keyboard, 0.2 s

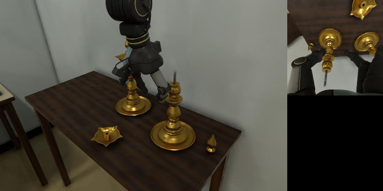R 13 311 551, 18 97 17, -63 -2 78, 57, tips 0 -42 176, 30 124 158, 0 39 178, -30 124 158. Camera 522, -2 50 86, 100 4 0

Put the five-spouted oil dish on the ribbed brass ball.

> a31 f15 s1 i1 l1 x1
